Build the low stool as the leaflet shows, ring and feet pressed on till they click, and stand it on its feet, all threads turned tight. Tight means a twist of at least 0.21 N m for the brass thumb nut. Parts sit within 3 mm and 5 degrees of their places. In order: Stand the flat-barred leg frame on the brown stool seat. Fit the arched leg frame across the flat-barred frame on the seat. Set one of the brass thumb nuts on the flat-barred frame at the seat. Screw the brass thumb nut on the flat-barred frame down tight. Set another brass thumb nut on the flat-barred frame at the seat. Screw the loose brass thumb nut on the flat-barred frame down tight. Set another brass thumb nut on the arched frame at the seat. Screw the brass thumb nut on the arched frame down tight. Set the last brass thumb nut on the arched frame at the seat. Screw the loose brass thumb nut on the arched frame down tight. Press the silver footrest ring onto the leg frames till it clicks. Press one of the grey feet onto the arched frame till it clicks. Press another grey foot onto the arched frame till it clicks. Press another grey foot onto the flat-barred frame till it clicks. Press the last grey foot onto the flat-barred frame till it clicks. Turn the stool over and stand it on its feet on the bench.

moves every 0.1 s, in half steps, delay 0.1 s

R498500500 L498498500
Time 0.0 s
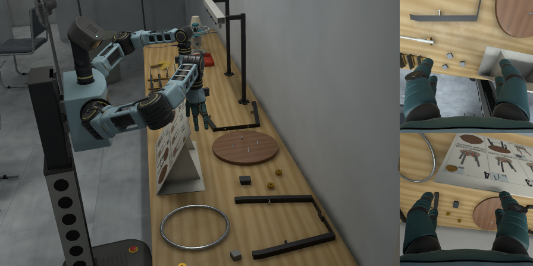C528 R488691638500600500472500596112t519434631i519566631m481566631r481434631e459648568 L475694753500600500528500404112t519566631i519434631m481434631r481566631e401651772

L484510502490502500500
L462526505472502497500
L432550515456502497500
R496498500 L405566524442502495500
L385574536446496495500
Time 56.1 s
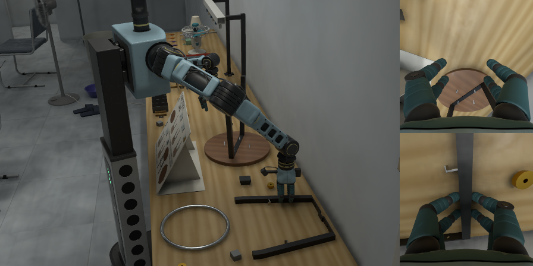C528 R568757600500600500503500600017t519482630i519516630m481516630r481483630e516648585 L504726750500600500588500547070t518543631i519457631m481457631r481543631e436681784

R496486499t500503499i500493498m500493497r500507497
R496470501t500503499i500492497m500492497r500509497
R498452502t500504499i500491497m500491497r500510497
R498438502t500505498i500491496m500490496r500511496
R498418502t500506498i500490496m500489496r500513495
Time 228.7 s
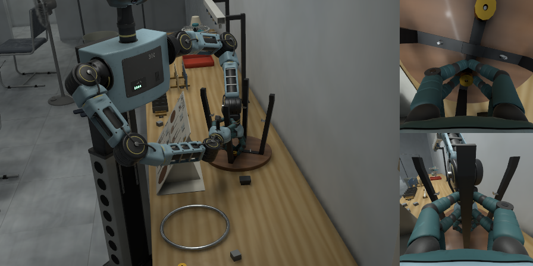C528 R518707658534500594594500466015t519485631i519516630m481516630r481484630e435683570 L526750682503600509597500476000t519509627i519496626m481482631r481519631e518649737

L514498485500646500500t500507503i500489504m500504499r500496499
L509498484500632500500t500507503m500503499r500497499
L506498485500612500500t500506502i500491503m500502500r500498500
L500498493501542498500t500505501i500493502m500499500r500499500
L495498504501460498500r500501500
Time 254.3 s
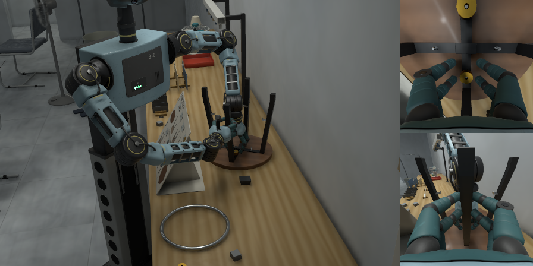C528 R518706658534500594594500466015t519485631i519516630m481516630r481485630e435683570 L528749684503600508594500465034t519525631i519474631m481474631r481525631e518646738

L496506499
hold
hold
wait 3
L498500499501504498500t500496499i500506499m500506499r500495499
L498500499501500498500t500485495i500522493m500522493r500479493
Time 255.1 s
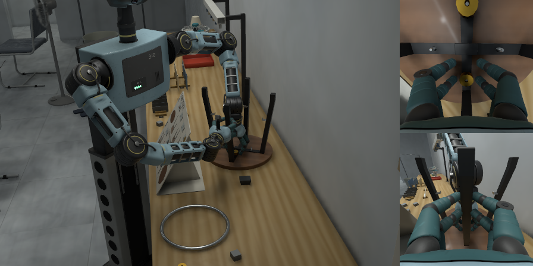C528 R518706658534500594594500466015t519485631i519516630m481516630r481485630e435683570 L527751684503600509594500465034t519525631i519474631m481474631r481525631e518647738

L494500501501476498500t500493499i500510498m500510498r500490498
L492500501500448500500t500485494i500523490m500523490r500477490
L487498500500426500500t500507503i500490503m500496501r500504502
L487498500500422500500t500501503i500497504
L488498499500442500500t500503504i500494506m500497501r500504502
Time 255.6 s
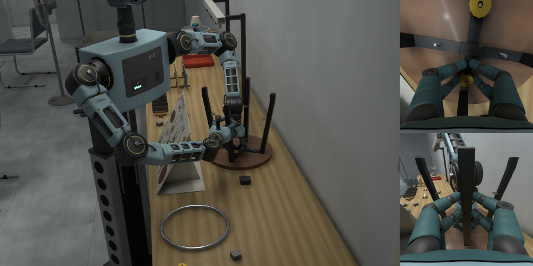C528 R518706658534500594594500466015t519485631i519516630m481516630r481485630e435683570 L527751685502600509598500479002t519511627i519493626m481481630r481518629e518648738

L493500500500470500500i500500502
Lt500497500i500500501r500499500
L498498499500508500500t500489495i500516493m500518494r500481493
L504498498500544500500t500497500i500502500m500504500r500494500
L510498497500586500500t500496499i500506498m500509498r500492498
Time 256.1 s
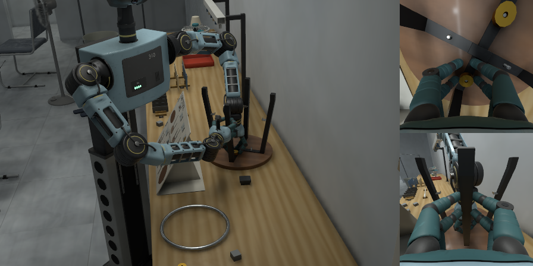C528 R518706658534500594594500466015t519485631i519516630m481516630r481485630e435683570 L526751685499600509600500508007t519512630i519489630m481480631r481520631e518648738

L514498495500618500500t500484492i500524485m500531485r500468484
L515498494501626498500t500477485i500533475m500540475r500459474
L510498493501596498500t500487492i500521485m500531484r500469483
L504498495501558498500t500504499i500499498m500512495r500488495
Lt500516503i500482503m500497500r500503500
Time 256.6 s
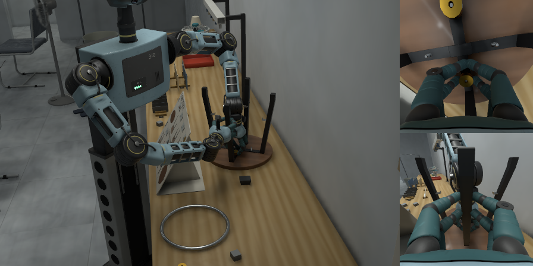C528 R518706658534500594594500466015t519485631i519516630m481516630r481485630e435683570 L529751684505600508583500445000t519506628i519497627m481482630r481518631e518648738

L500498497500512500500t500517503i500479504m500496501r500504500
R497498498 L497498500500494500500i500482504m500496501r500504500
Lt500505501i500491502m500497501r500503500
Lr500501500
Lm500500499
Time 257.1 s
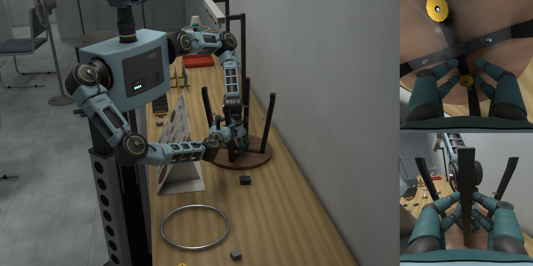C528 R518706658534500594594500466015t519485631i519516630m481516630r481485630e435683570 L529751684506600508578500438030t519524631i519478631m481477631r481523631e518648738

Lm500501500
Rt500505498i500493497m500491496r500508497 L498486503497492500500t499499500i500501500
Rt500499500i500499500m500499500r500499500 L497466508495478504500
Rt500498500i500502500m500502500r500498500 L496454512491462506500
Rt500496500i500504500m500504500r500496500 L496458519487446508500
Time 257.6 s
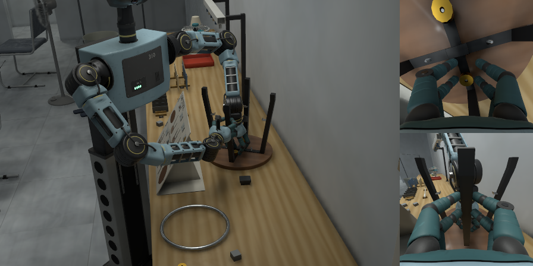C528 R518706658534500594594500466016t519484631i519516630m481516630r481484630e435683570 L529749684505600507581500442029t518523631i519477631m481478631r481523631e518646739

Rt500499500i500502500m500502500r500499500 L497472518487448508500
Rt500497500i500503500m500503500r500497500 L498486513489464504500
R497500500t500491500i500507500m500508500r500492500
Ri500508500m500508500r500491500
Ri500507500m500507500 L496498499500498500500
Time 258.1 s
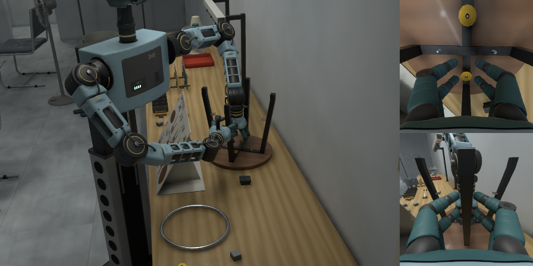C528 R518706658534500594594500466023t519481631i519520630m481520631r481481631e435683570 L528744687500600500594500466029t518523631i519478631m481478631r481523631e516637742

Rt500497500i500504500
Ri500502500
Ri500501500 L497498500
R492498487t500498501i500503501m500503501r500497501
R485498466
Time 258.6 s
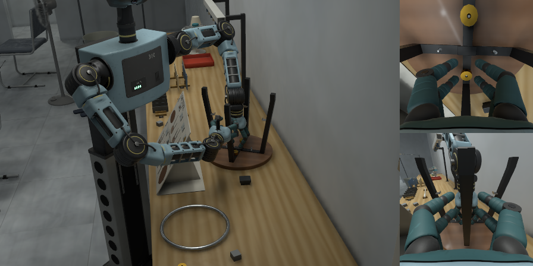C528 R518707658534500594594500466039t519472631i519528630m481528631r481472631e435683570 L528744687500600500595500468029t518523631i519478631m481478631r481523631e516637742

R476498445t500498500m500502500
R473498432r500499500
R474498441
R484498461
R490498483
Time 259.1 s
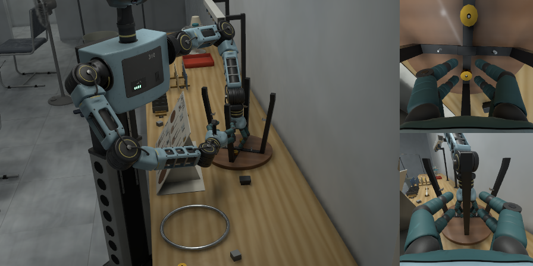C528 R514706648534501594594500466044t519470631i519530631m481530631r481470631e431682564 L528744687500600500595500468029t518523631i519478631m481478631r481523631e516637742

hold
hold
hold
hold
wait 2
R495502466508506499500 L499464504
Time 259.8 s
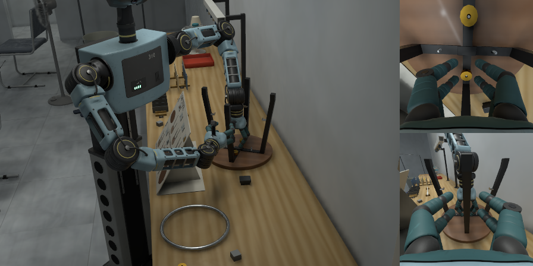C528 R514706646534500594594500466044t519470631i519530631m481530631r481470631e430682562 L528744687500600500595500468029t518523631i519478631m481478631r481523631e516637742

R490506433514512498500 L501424508
R480512393521516498500 L504382511
R469514372523516500500 L506360505501500498500t500499500i500501500m500502500r500499500
R453516362518512503500 L522364481502498497500t500495499i500507498m500508498r500493498
R436516365509506504500 L542384451504498495500t500499500i500501500m500502500r500499500
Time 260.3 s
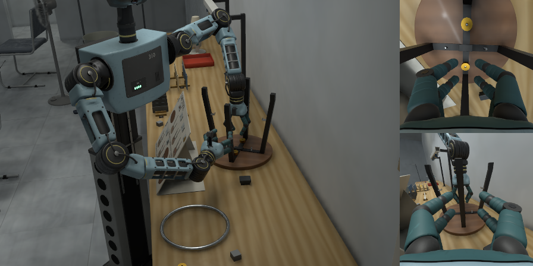C528 R511708630541491591591503459044t519470631i519530631m481530631r481470631e422684559 L530726688501600500595499468028t518522631i519478631m481479631r481523631e513625744

R417518378500498507500 L561410416504500495500m500499500r500499500
R398518393492492507500 L570426390502504497500
R379522414487488508500 L572432374502506501500
R366524432485484506500 L570436367499510504500m500499500
R357528450485484504500 L568460363498508506500e570638390
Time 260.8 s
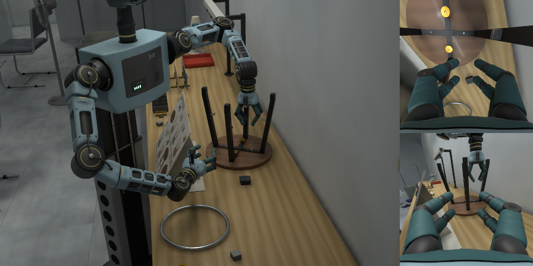C528 R493712608540495591591507460044t519470631i519530631m481530631r481470631e406679548 L542709670502600502594498466026t518521631i519479631m481479631r481521631e517632741

R352530464487486500500 L567496360497506508500e564624371
R349534474491490496500 L567540368498500503500
R350536483495492494500 L564574378497496500500
R361536488497496490500 L555588396498494496500
R380532493500498490500 L545586416499494494500
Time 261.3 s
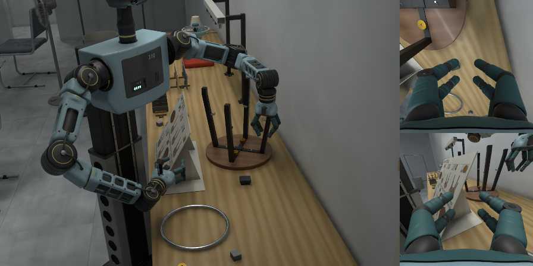C528 R465719601534502594594503465044t519470631i519530631m481530631r481470631e387671542 L556713645498600501594502465026t518521631i519479631m481479631r481521631e529656718

R418522496 L528562446499494494500
R454512501 L516534472
hold
hold
hold
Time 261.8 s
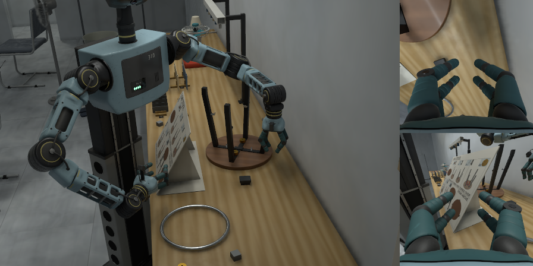C528 R452722600534500594594499466044t519470631i519530631m481530631r481470631e378669543 L561723636500600501595500468026t518521631i519479631m481479631r481521631e530663706

hold
R497498500
hold
L499500502
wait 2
R499496502 L499496502
R499486502e499490504 L499484502e498486499
R499468502e499474504 L499468502e498468499
